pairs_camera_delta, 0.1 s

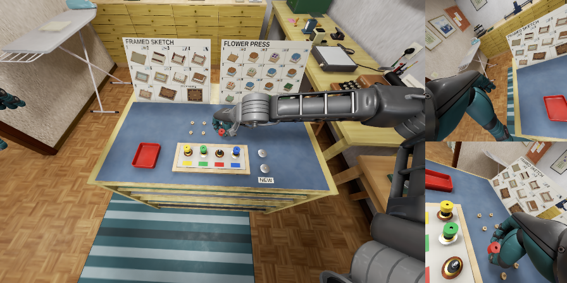R 37 -41 586, 0 54 84, -63 -65 41, 19, tips 14 29 124, 23 62 125, 6 64 125, -11 43 56. L -412 -41 284, 0 53 85, 41 77 -49, 96, tips 15 12 123, 21 -106 124, 4 -106 125, -13 -107 122. Base. Head -24 58. Camera 1431, 0 -53 -85

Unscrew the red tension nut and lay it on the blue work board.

R: position x=+5 y=-32 z=+33 rotation rx=+0.5 ry=+5.1 rz=+8.0 grip=-15 thumb thumb_x=+2 thumb_y=+14 thumb_z=-4 index index_x=-1 index_y=-6 index_z=-2 middle middle_x=-1 middle_y=-9 middle_z=-4 ring ring_x=+0 ring_y=+0 ring_z=+0 | L: position x=+0 y=+0 z=+0 | base forward=+0 left=+0 turn_left=+0.0
